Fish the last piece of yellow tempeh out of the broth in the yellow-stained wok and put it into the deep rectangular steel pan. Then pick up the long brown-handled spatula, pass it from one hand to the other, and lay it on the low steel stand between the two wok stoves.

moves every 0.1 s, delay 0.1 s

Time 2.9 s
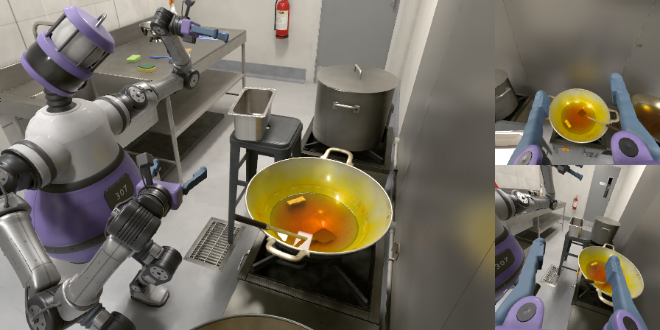C535 R459613406518513597598506481100e395666350 L478571533594515471477465409100e430628596

hold
R500503500 L500503500
R500509500e500509500 L500509500e500509500
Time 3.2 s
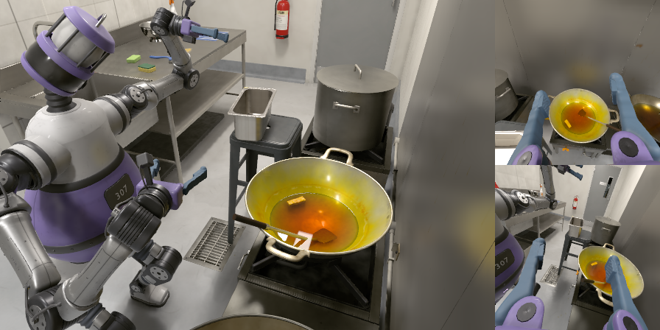C535 R459614406518513597598505481100e395666350 L478572533594515471477465409100e430628596

R500517500e500517500 L500517500e499517500
R500523500e499522500 L500524500e503524498
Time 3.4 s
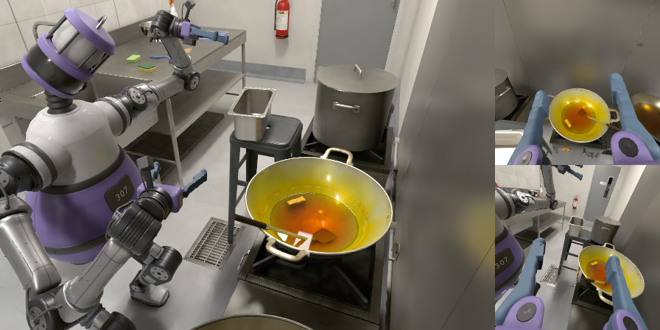C535 R459617406518513597598505481100e395668350 L478575533594515471477465409100e431630596

R500523500e499522500 L500524500e504525498
R500522500e500522500 L501522500e501522500
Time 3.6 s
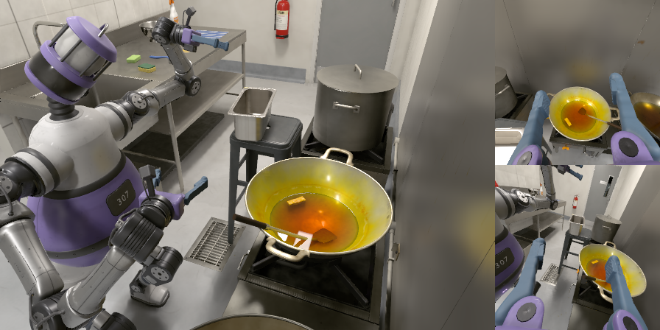C535 R459622406518513597598506481100e395673350 L478580533594515470477465409100e431636595

R500521500e500521500 L500521500e499521501
R500518500e501519500 L500518500e497517502
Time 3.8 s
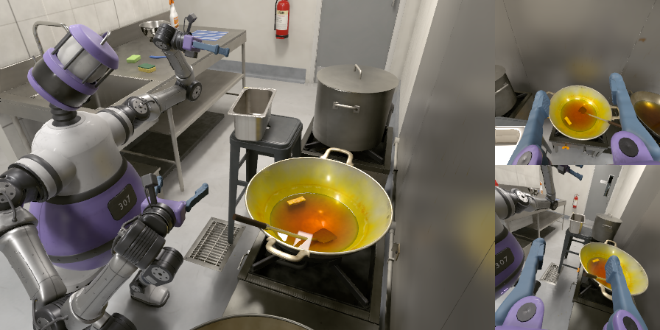C535 R459627406518513597598505481100e394678350 L478585533594515470477465409100e432641595

R500512500e503514500 L500511500e494509503
hold
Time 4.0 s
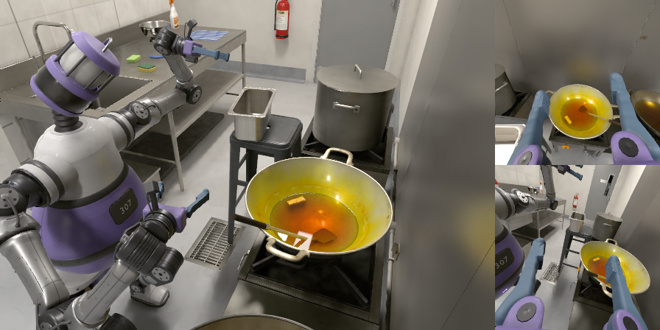C535 R459631406518513597598506481100e395682350 L478589533594515470477465409100e431645596

hold
hold
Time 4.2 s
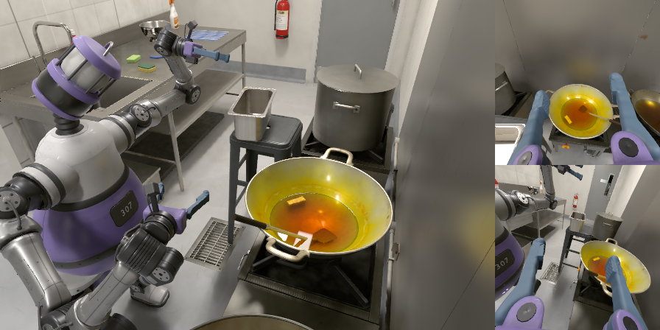C535 R459631406518513597598506481100e395684350 L478589533594515471477465409100e430645596

hold
hold
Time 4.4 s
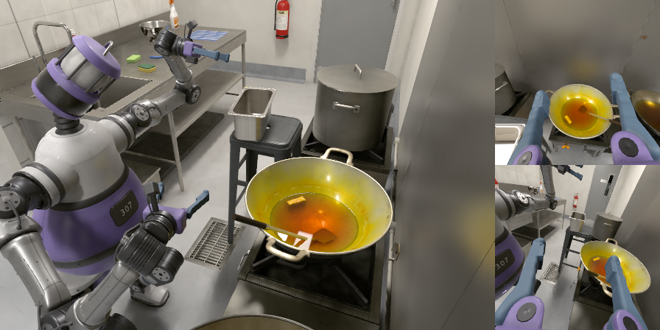C535 R459631406518513597598506481100e395684350 L478589533594515470477465409100e430645596

R500500500 L507509500501499502460
L515518500501498504460
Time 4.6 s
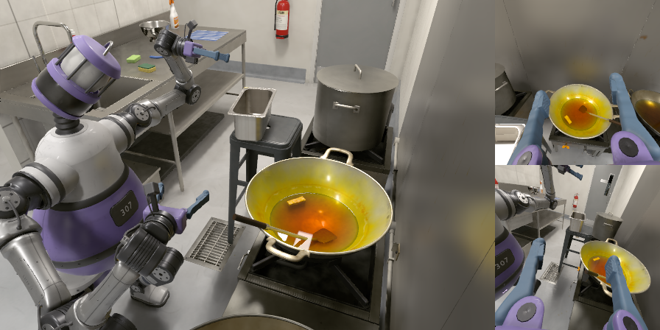C535 R459631406518513597598505481100e395684350 L478589533594515471477465409100e430645596

L525528500502496506460
L531536501503495508462
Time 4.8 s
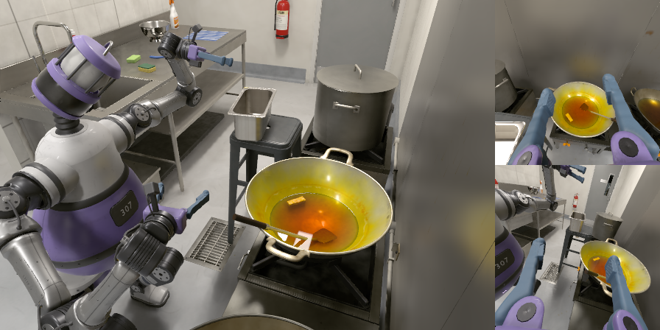C535 R459631406518513597598506481100e395684350 L483594533594519473480465408068e431648595

L534540501503495509500
L535541500503495509500
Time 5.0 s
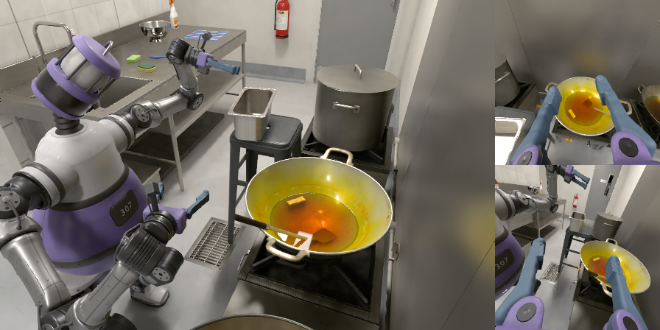C535 R459631406518513597598506481100e395684350 L490603533594526477486467407052e433651594

L535541500503495509500
L534540500503495509500
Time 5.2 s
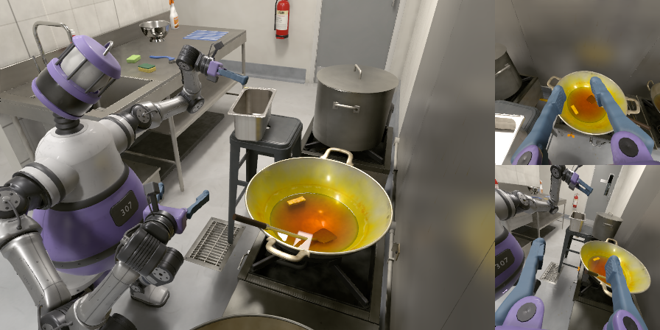C535 R459631406518513597598506481100e395684350 L498612533593533481492468406043e433654594

L533541499503495509500
L531541497503495509500
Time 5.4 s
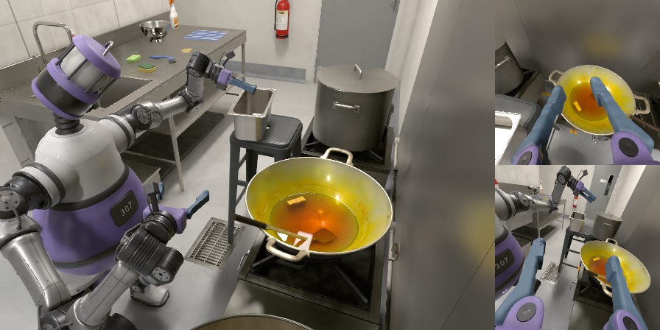C535 R459631406518513597598506481100e395684350 L506621533591540485498470405043e433655594

L524536496503495508500e494474507
L518529496502496506500e506493498
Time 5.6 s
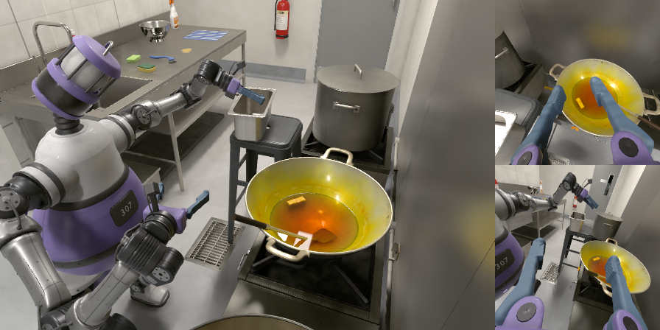C535 R459631406519513597598506481100e395684350 L512630532588546490504473404043e431651595

L516525495502496505500e520514487
L517532492502496507500e526525481
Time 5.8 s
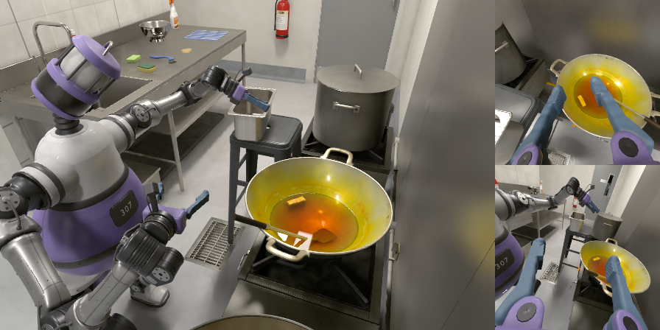C535 R459631406519513597598505481100e395684350 L516636531586550494508474404043e432648595

L518541488503495509500e527524478
L516546483504494510500
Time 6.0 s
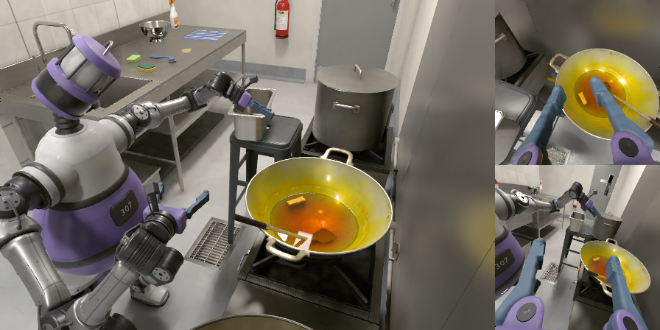C535 R459631406518513597598505481100e395683350 L520644529583555497512477404043e438654591

L513546479504494510500
L509547478503494510500
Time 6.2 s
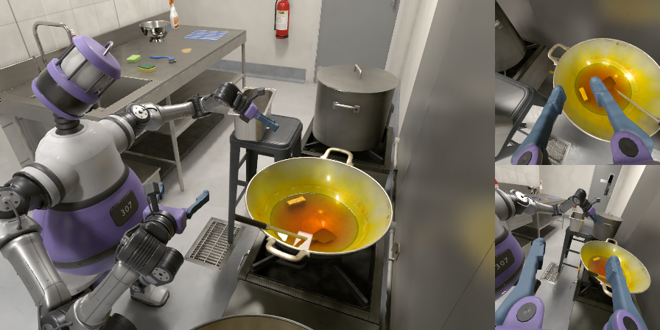C535 R459631406519513597598506481100e395684350 L523654525579562503519481404043e444659585

L506547477503494510500
L506548478503494510500
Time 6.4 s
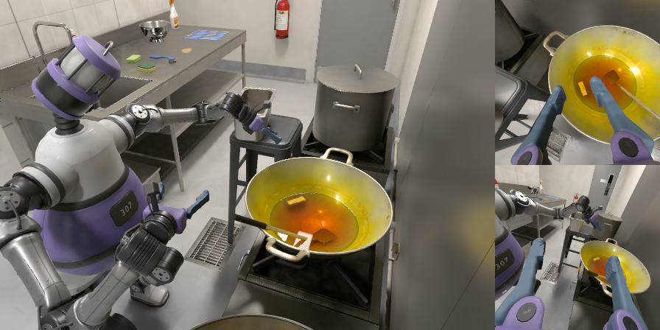C535 R459631406519513597598505481100e395684350 L525665520573568508524485404043e449664579

L507549480503495509500
L510549485503496508500
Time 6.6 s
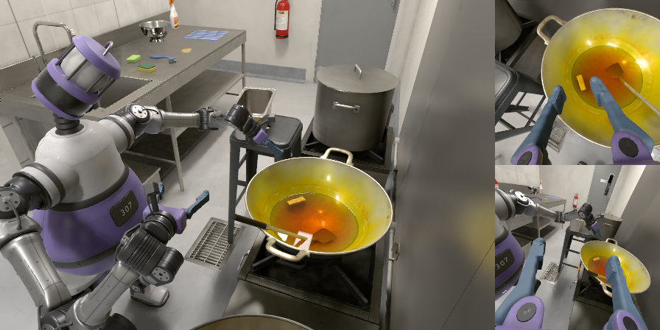C535 R459631406519513597598505481100e395684350 L526676515568573513530490405043e453669572

L512550491502496507500
L515550497502496506500
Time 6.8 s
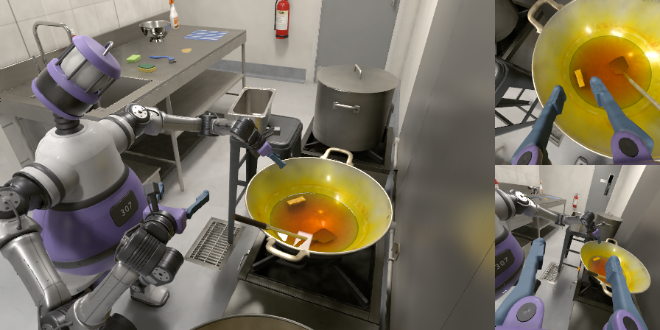C535 R459631406518513597598505481100e395684350 L529687512563576517533494406043e455673567

L518549503502497505500
L519545506501498504500
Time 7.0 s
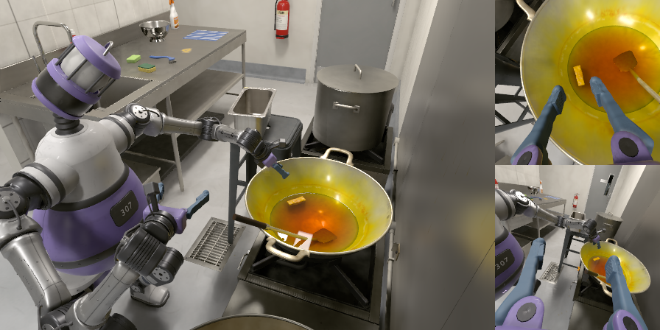C535 R459631406519513597598505481100e395684350 L532698512559579520536497407043e456676564

L518540508500499503500
L514531507500499502500
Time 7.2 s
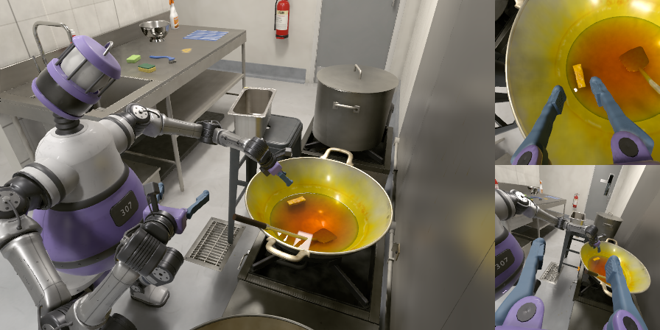C535 R459631406519513597598505481100e395684350 L537708513556580522538499407043e456679562

L510521505
L506512502500500500500
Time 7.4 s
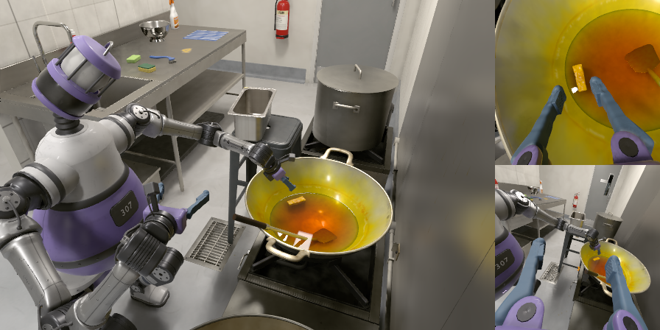C535 R459631406519513597598506481100e395684350 L539714515554581522539500408043e455680561

L502505501
hold
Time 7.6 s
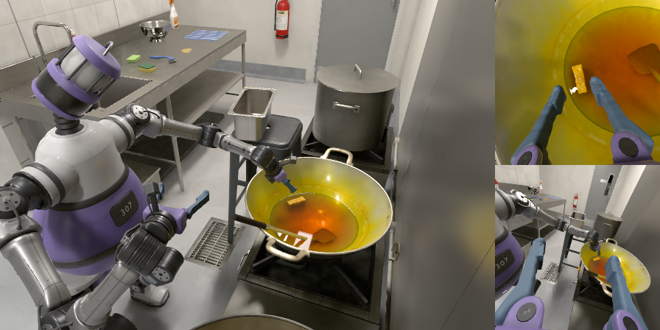C535 R459631406518513597598506481100e395684350 L540716515554581522538500408043e455681560

hold
L501500500
L504507502
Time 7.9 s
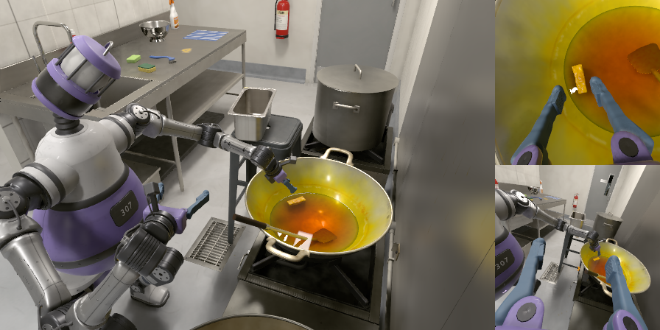C535 R459631406518513597598506481100e395684350 L540716515554581522538500408043e455681560

L508517503
L513527506500499500500
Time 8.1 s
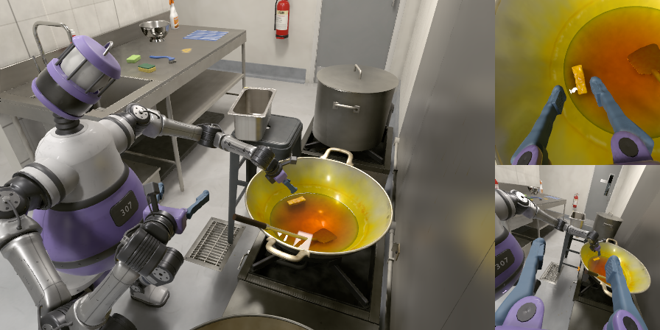C535 R459631406518513597598505481100e395684350 L541717515554581522538500408043e455681560

L517533507
L517533506500499500500
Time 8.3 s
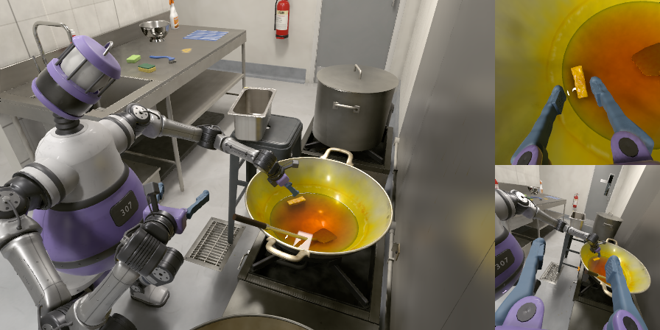C535 R459631406518513597598506481100e395684350 L544723517554581523539500408043e455683558

L514528506
L510520504
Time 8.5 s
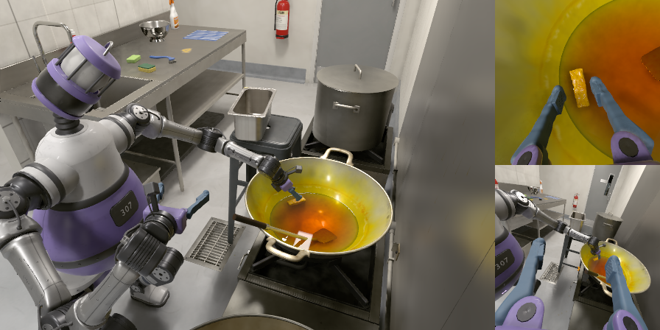C535 R459631406518513597598506481100e395684350 L548731518554581523540500408043e456685555

L507514503
L506509498
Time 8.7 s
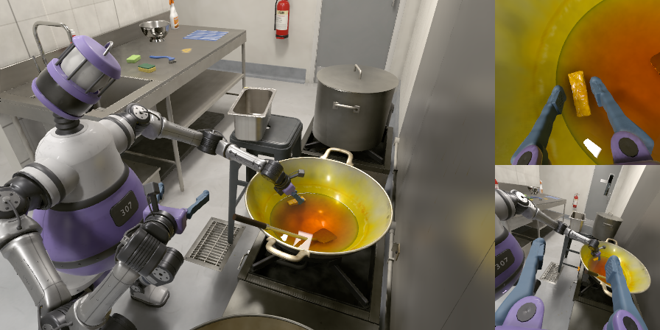C535 R459631406518513597598506481100e395684350 L550736519554581523540500408043e456686553

L505506494
L503505492
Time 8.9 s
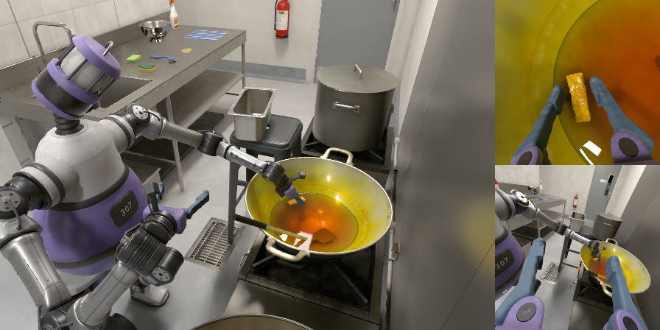C535 R459631406518513597598505481100e395684350 L552738519554581523540500408043e456686552

L503505492
L504505492
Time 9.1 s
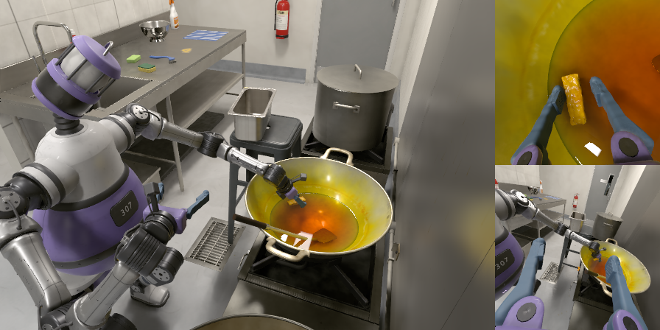C535 R459631406518513597598505481100e395684350 L552739517554581523540500408043e457686550

L503505492
L503505492
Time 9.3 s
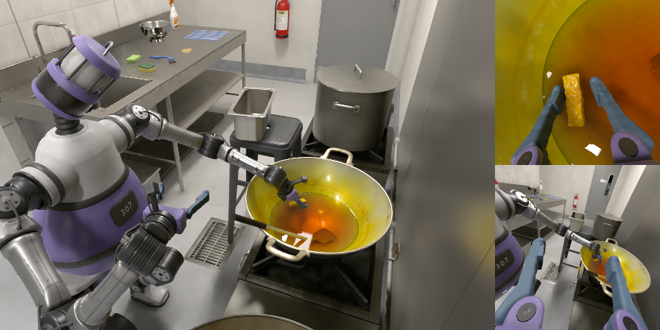C535 R459631406518513597598506481100e395684350 L553740515554581523540500408043e458687547

L503504493
L502502496
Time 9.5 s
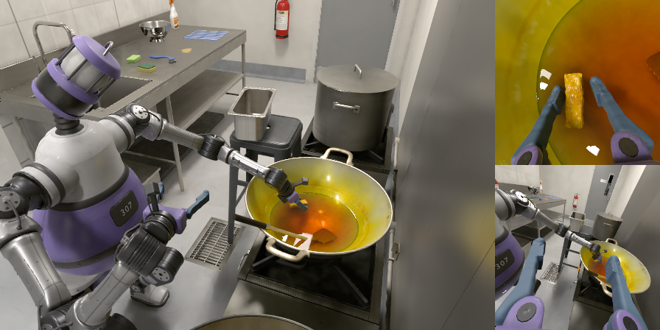C535 R459631406518513597598505481100e395684350 L554741514554581523540500408043e458687545

hold
hold
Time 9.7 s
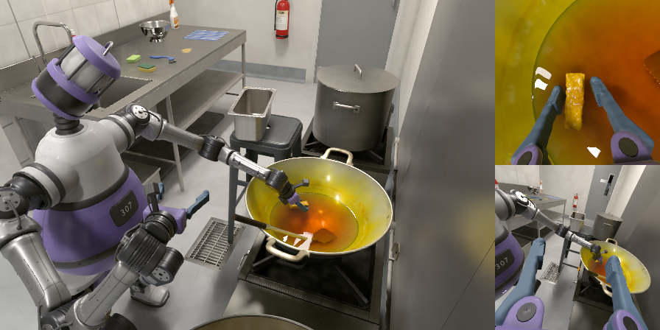C535 R459631406518513597598506481100e395684350 L554742513554581523540500408043e459687544

L500500500500500500481
hold
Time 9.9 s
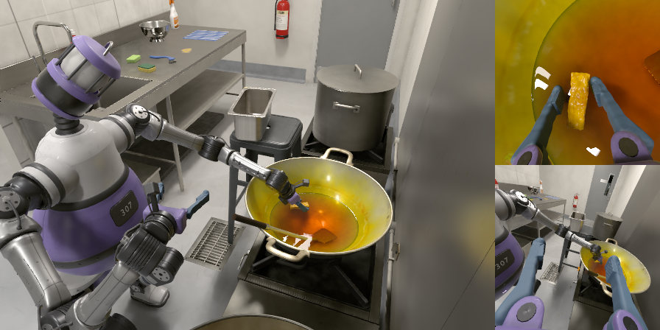C535 R459631406518513597598505481100e395684350 L554742513554581523540500408043e459687544

hold
hold
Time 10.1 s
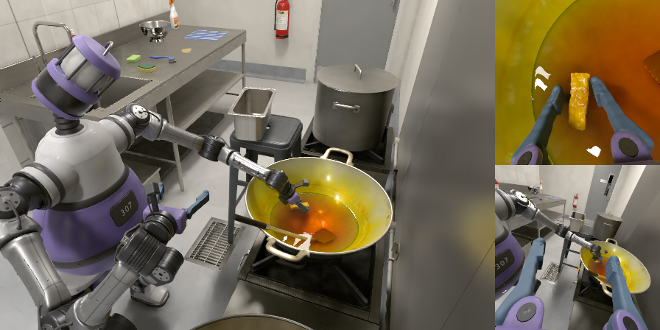C535 R459631406518513597598506481100e395684350 L554742513554581523540500408043e459687544

hold
hold
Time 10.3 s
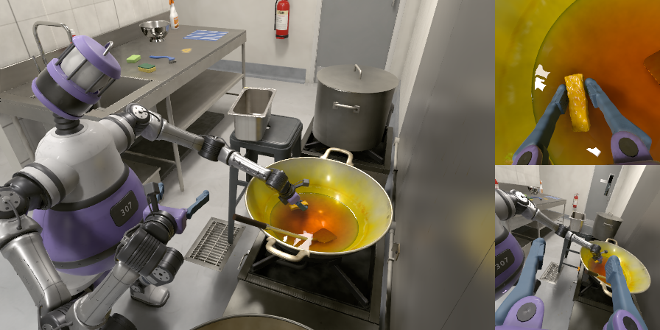C535 R459631406518513597598506481100e395684350 L554742513554581523540500408026e459687544

hold
hold
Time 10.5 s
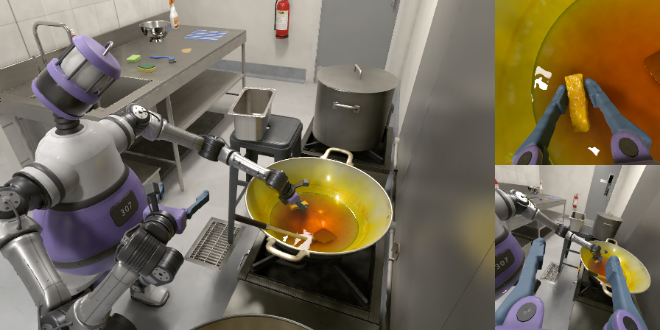C535 R459631406518513597598506481100e395684350 L554742513554581523540500408026e459687544

L499491501
L499480502
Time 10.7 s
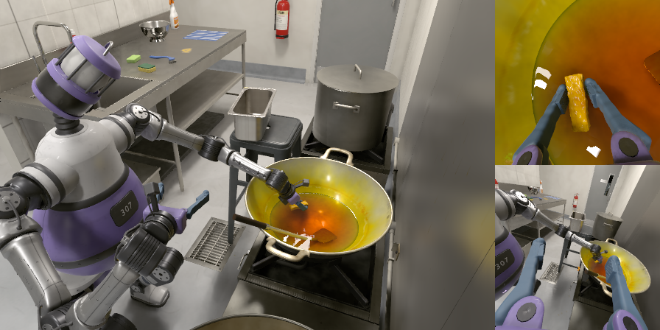C535 R459631406518513597598506481100e395684350 L554742513554581523540500408026e459687544

L499469504
L498462505
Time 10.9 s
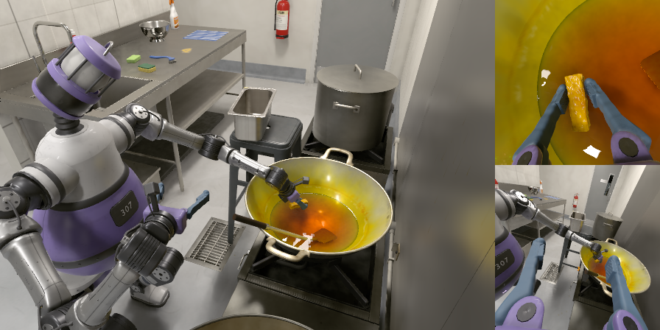C535 R459631406518513597598506481100e395684350 L554738513554581523540500408026e459686546

L497457506
L498457506
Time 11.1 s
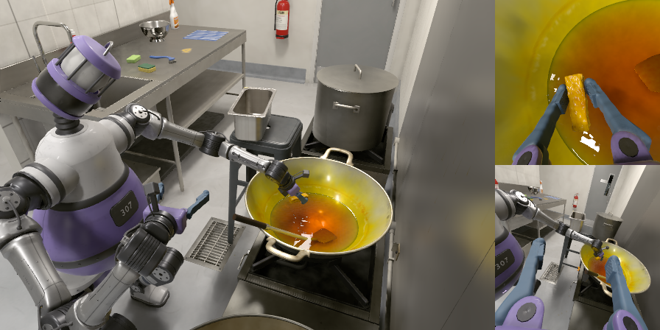C535 R459631406518513597598506481100e395684350 L554729514554581523540500408026e459684549

L498461506
L498465505
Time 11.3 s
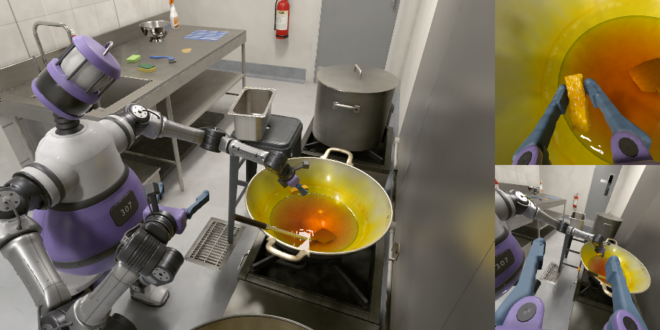C535 R459631406518513597598505481100e395684350 L553720515554581523540500408026e460681552

L499474503
L500482502
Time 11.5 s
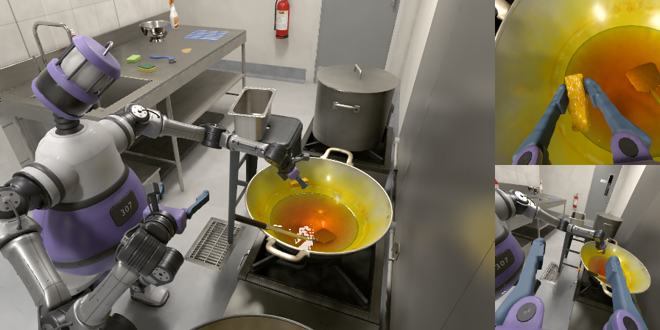C535 R459631406518513597598506481100e395684350 L552712517554581523540500408026e461678553

L499491501
hold
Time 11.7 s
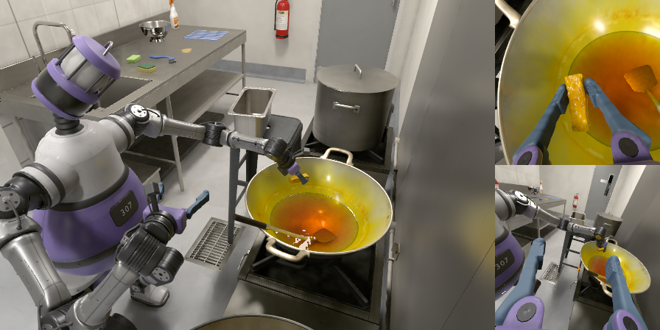C535 R459631406518513597598506481100e395684350 L552708517554581523540500408026e461676554

L500500500
hold
